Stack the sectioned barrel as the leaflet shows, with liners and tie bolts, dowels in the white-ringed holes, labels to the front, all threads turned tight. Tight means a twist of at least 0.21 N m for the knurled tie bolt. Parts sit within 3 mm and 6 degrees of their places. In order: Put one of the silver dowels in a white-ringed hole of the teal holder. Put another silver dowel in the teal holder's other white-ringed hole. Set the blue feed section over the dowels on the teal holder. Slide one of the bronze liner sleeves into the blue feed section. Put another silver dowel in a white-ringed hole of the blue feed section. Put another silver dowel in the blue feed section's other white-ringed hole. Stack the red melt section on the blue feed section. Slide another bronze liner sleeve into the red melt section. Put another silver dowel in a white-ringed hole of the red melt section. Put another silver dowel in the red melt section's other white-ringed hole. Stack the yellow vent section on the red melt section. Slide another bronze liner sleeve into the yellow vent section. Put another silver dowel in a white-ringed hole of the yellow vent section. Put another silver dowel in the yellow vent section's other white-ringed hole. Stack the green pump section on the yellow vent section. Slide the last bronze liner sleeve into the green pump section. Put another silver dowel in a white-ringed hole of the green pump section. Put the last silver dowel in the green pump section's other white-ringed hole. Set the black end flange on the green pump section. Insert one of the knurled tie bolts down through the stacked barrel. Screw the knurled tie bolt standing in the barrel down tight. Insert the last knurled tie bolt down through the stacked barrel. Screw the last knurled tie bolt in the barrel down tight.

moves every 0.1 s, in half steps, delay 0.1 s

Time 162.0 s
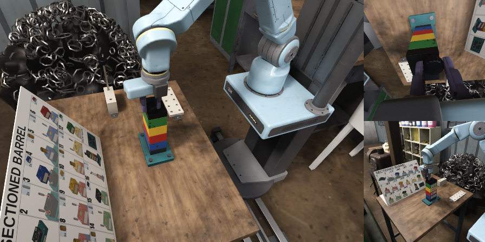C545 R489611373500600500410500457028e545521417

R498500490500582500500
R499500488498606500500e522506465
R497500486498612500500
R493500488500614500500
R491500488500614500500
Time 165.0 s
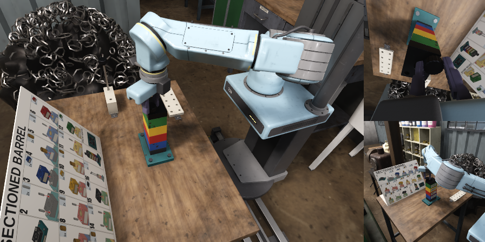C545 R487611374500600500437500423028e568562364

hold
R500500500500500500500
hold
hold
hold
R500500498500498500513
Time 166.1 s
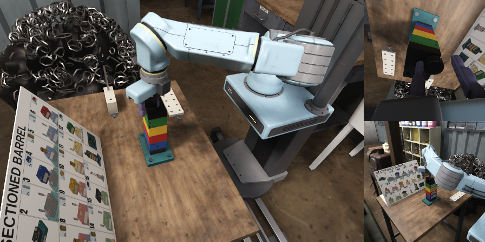C545 R488611374500600500437500422041e568562364

R491502514500408500500
R487502511500392500500
R484500503500388500500
R482498497500388500500
R482498495500392500500
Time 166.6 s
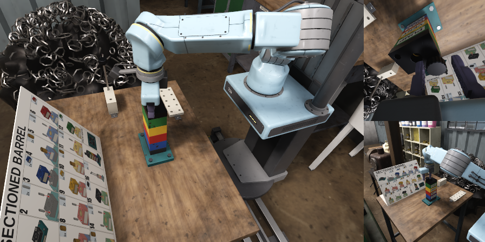C545 R484612376500600500529500404041e564547373

R484498491500392500500
R485500487500390500500
R489498485500390500500
R493500484500390500500
R497498482500390500500
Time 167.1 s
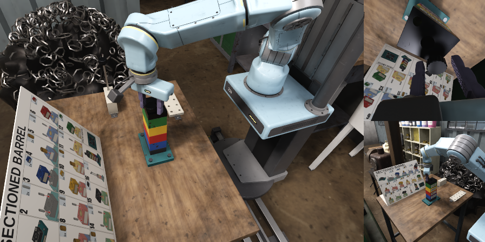C545 R481612373500600500594500467041e559539382

R499500482500392500500e485480527
R503500484500394500500
R507500482500390500500
R511498486500392500500
R513500489500392500500
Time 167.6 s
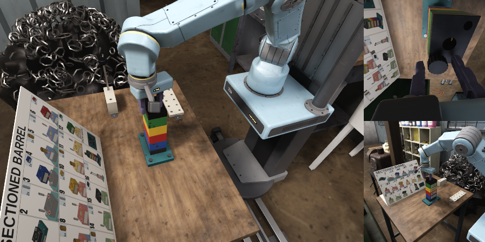C545 R482612368500600500576500565041e555533390

R516500491500390500500
R518500495502392502500
R518500499502392502500
R518500501500390500500
R516498507500394500500e495482530
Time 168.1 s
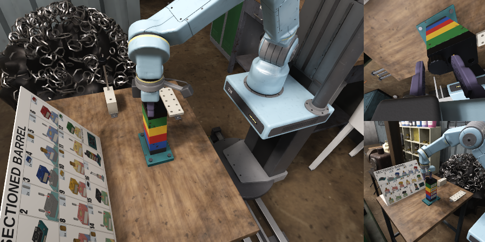C545 R487612366500600500471500596041e552525402

R516498511500392500500
R513500513502390500500
R509500516502390500500
R507500516500388500500
R503500518500390500500
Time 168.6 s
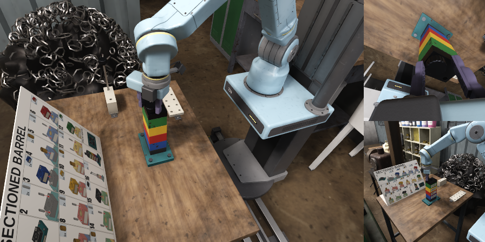C545 R490612369500600500406500534041e549522409

R495500516500392500500
R489500512500402500483
R492500508500440500500
R496500502500480500500
hold
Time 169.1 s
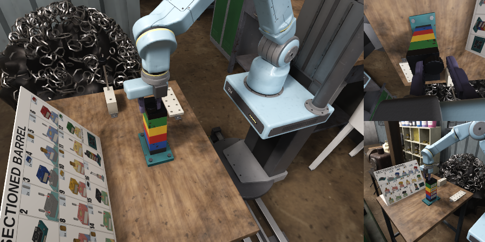C545 R489612373501600500410501457029e544521417

hold
R498500500500502502491
hold
hold
R498500500500510500500
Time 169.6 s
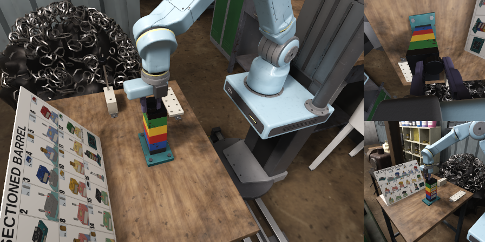C545 R489612372500600500410500457028e545521417

R498500494498548500500
R498500490498588500500
R497500488500608500500e522506463
R495500488500612500500
R493500488500614500500
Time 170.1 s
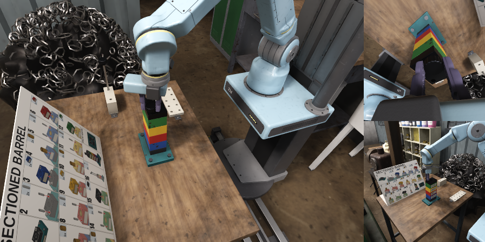C545 R489612370500600500402500520028e547522412

R490500490500612500500
R488500491500614500500
R488500493500612500500
R486500495500610500500
R486500499500610500500e514520461
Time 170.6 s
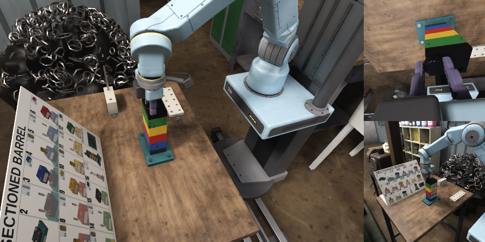C545 R486612368500600500479500598028e552525402

R486500501500612500500
R488500503498612500500
R490500506498610500500
R492500508498612500500
R494502510498612500500
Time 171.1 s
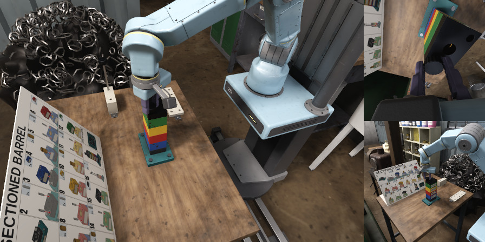C545 R483612369500600500575500566028e555531392

R496502510500608500500e516524463
R497502512500610500500e520528461
R502502510498608500500e520528463
R504502510500610500500
R506502510500608500500
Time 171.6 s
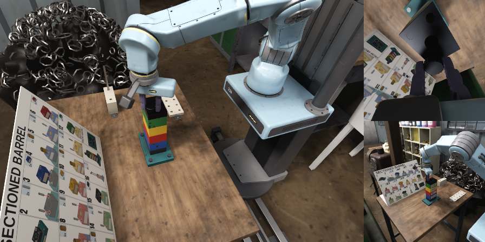C545 R482612372500600500598500478028e559536384

R508502508500608500500
R510502506500612500500
R512502505500612500500
R514502501500608500500
R514502499500608500500
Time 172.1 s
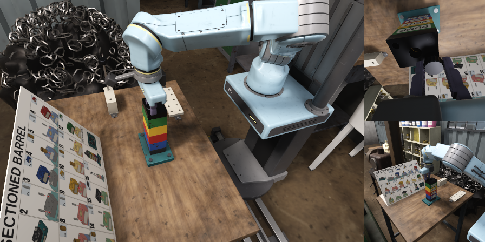C545 R485612375501600500521500402028e565548372

R514504497500610500500
R514504493500610500500
R512504493500602500500
R506504492502564500500
R502504496
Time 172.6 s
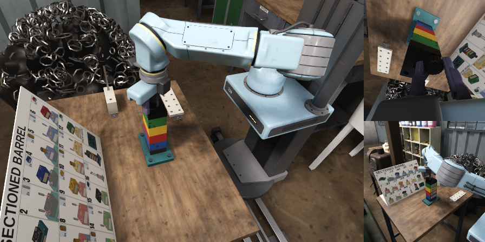C545 R487611374500600500436500423028e568561364

R500504498500502500500
hold
hold
R500500500500500500500
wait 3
R500500500500498500513
hold
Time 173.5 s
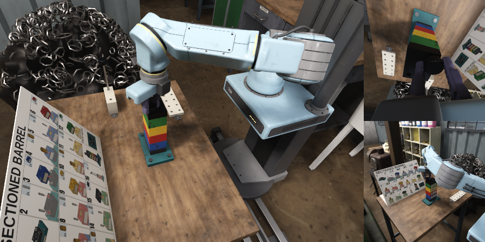C545 R488611374500600500435500424028e568561364

R500500500500500500500
hold
R500500500500496500500
R496502506500462500500
R493502512500418500500
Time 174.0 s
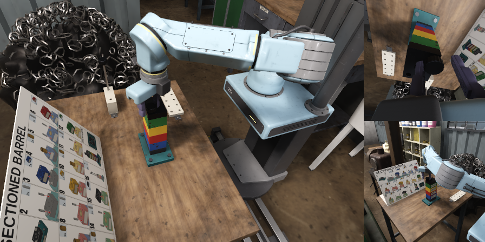C545 R488611374500600500436500423041e568561364

R489502512500394500500
R484500505500390500500
R480498499500386500500
R480498497500386500500
R484498491500386502500
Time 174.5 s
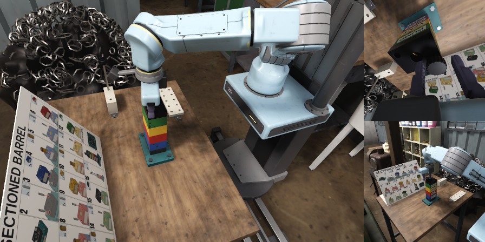C545 R484612376501600500523500403041e564547373

R487500487500386500500
R489498485500386500500
R491498484500388500500e479474533
R497500482500388500500e483478529
R499500480500386500500
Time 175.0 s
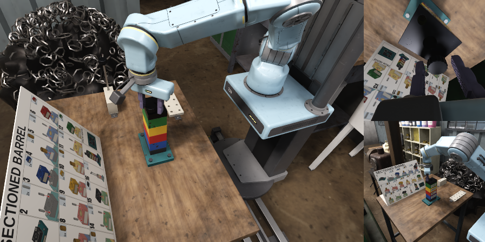C545 R481612372500600500597500475041e558537384

R503498482500388500500
R507498484500386500500
R513500487500390500500
R515500489502386500500
R516500491502388500500
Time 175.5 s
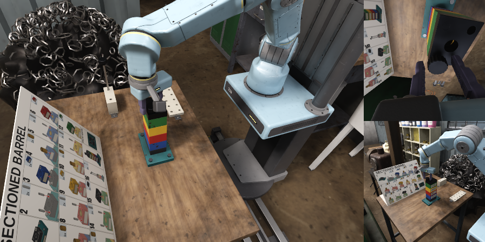C545 R483612367500600500559500581041e553530395

R518500495500386500500
R518500499500386500500
R518500503500386500500e495482530
R518500507500388500500
R518500511500388500500
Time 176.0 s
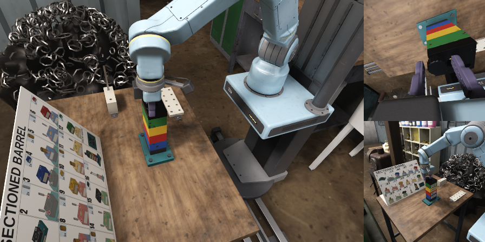C545 R487612367500600500465500594041e551525402

R511498515500386502500
R509500516500390502500
R505500518502390500500
R501500520502390500500
R495500516500392500500
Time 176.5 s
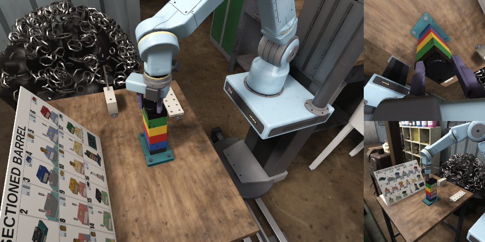C545 R490612371500600500400500505041e547521414

R489500514500390500500
R488500507500416500483
R492500504500460500500
hold
hold
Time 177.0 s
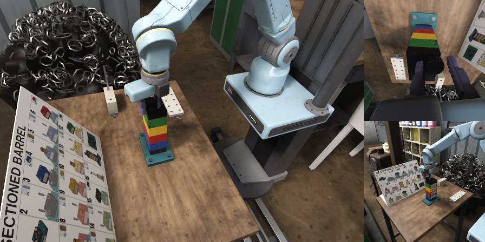C545 R489612373500600500421500439029e543521419

hold
hold
R496500500500502500490
hold
hold
hold
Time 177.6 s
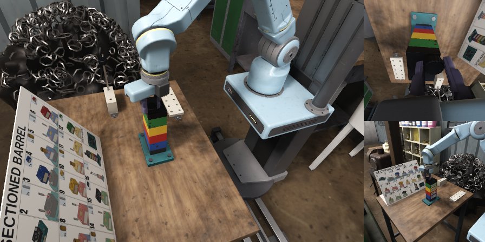C545 R489612373501600500421501439029e543521419

R498500498500526500500
R500500492500572500500e517500475
R501500488500604500500e524502465
R499500486500612500500
R495500488500614500500
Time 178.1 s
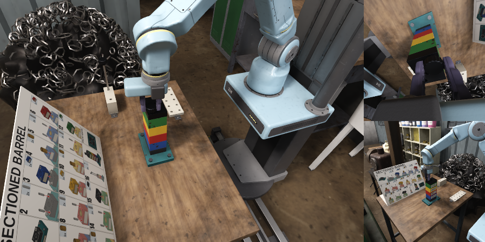C545 R489612371501600500401501489029e546521415

R493500488500614500500
R490500490500612500500
R488500489500616500500
R486500493500612500500
R486500495500616500500e516516461
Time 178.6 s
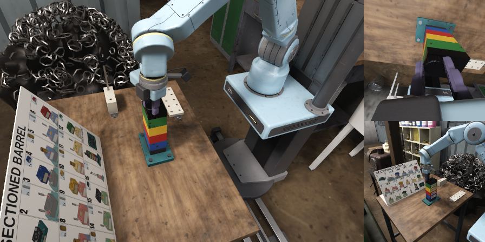C545 R488612368500600500442500581029e550523407

R486500497500612500500e516518461
R486500501500612500500e514520463
R486500503500612500500
R488500505500612500500
R490500510498614500500
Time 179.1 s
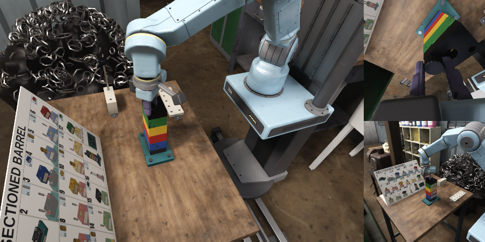C545 R484612368500600500543500591029e553528397

R492500510498610500500
R493500512500614500500
R497500512500610500500e518524463
R499502512500612500500e522526461
R503502512500612500500e522528461
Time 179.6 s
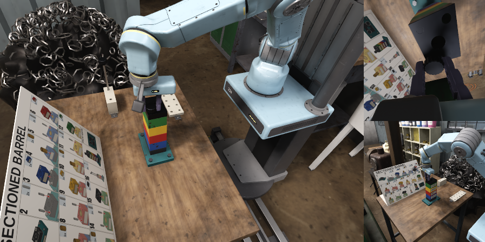C545 R482612371500600500600500508029e557534388

R505502512500612500500e522530461
R508502510500612500500e522534461
R510502508500610500500e524538459
R512502505500610500500
R512502503500598500500
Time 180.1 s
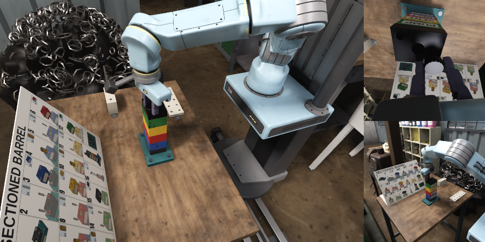C545 R483612374500600500556500417029e562542377

R510502500500578500500
R508502498500564500500
R508502496500560500500
R508502496500546500500
R504502496500522500500
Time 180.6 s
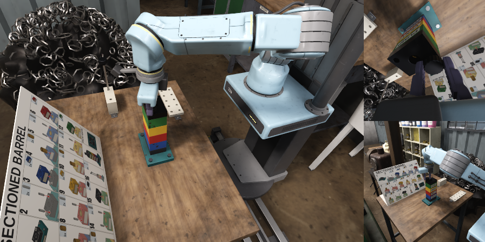C545 R485612375500600500492500400028e566551370

hold
hold
R500500500500500500500
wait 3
R500500498500500500510
hold
hold
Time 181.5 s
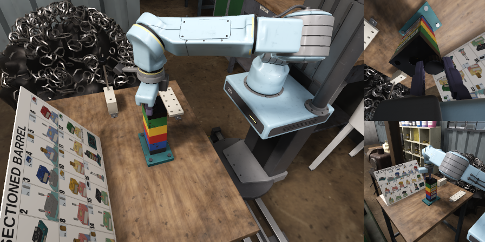C545 R486612375500600500486500401031e566552369

hold
hold
R502484502
R502466506
R483464525500478500500
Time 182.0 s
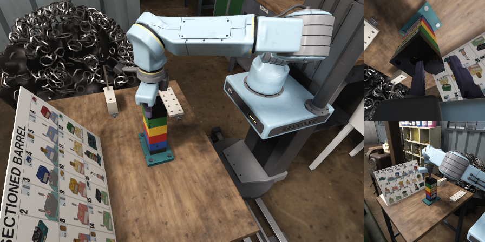C545 R486610375500600500486500401038e567550370

R456478548500450502504
R433492571500428502500
R424500585500416502500
R418506588498414504500
R418506586498414504500
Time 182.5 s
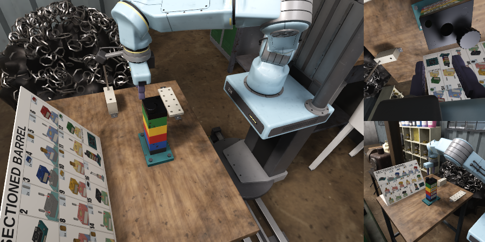C545 R471606392499600499543500410042e549540386

R420504587500414502500
R418506590498412502500
R418508590498410502500
R420506587498412502500
R420506587498414502500
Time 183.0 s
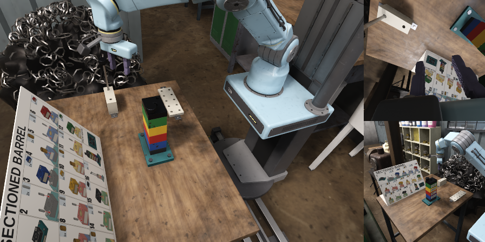C545 R451608414499600496593500463042e531539405

R422508587496416500500
R439512571498432500500
R456516550498452500500
R477512523500472500500
hold
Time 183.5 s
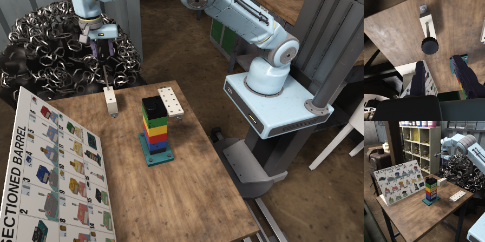C545 R433611434502600494595500530042e512548428

hold
hold
hold
R500514502
R500528504
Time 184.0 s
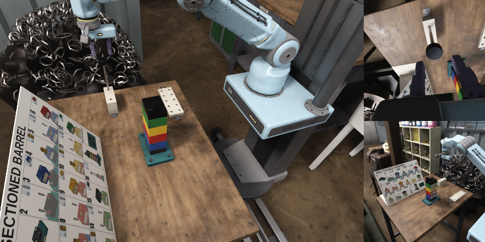C545 R432611435502600494594500534042e511550429

R504534502
R506530502498500500482
R504518500
hold
hold
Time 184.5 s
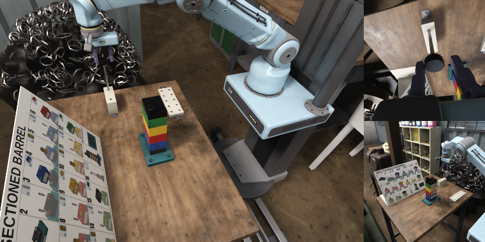C545 R433619435503600493594500534036e510550428

hold
hold
hold
R500500500500500502490
hold
hold
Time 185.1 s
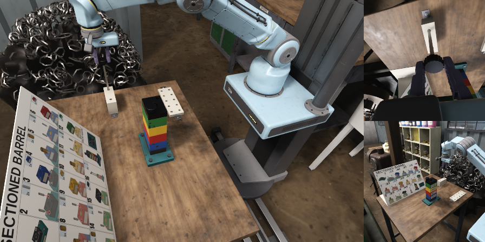C545 R433619435502600493594500534029e511550428

R500496500
R500472500500500500500
R500444500
R500422502
R504410496500496500500
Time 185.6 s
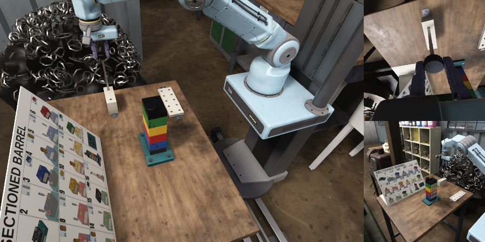C545 R433608435502600493594500534029e512547430

R527418477500472500500
R552434456500444500500e547446478
R573438437502424500500
R583440428502414500500
R587440424500410500500
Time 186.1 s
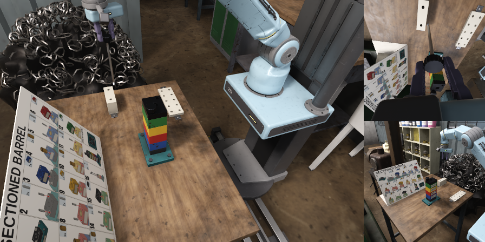C545 R447589423505600495564501577029e526532425

R589438424500410498500
R587440426502412498500
R587442424502410500500
R590440422500408500500
R587442424500412500500
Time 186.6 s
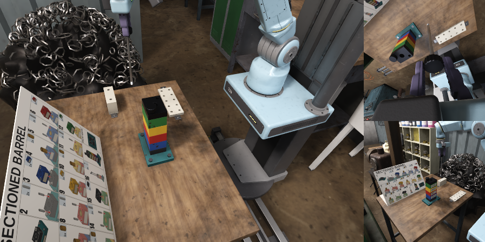C545 R469574404507600500492500600029e543519424

R587452424502412500500
R585468426502418500500
R567490439500434498500
R544506460500458498500
R523510479500478500500
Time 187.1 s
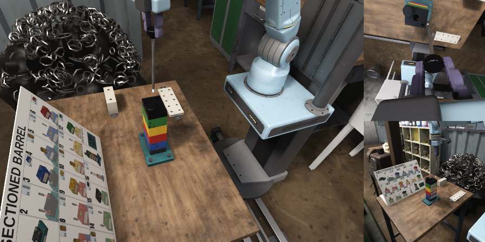C545 R490566385505600505428500569029e557512424

hold
hold
hold
hold
hold
R498500500500500498500
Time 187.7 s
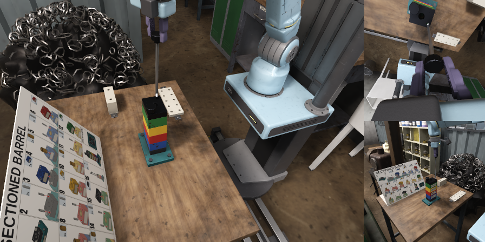C545 R492567384504600505424500565029e559511424

R498502500
R498506500498500498500
R500510500
R500512500
R502510500
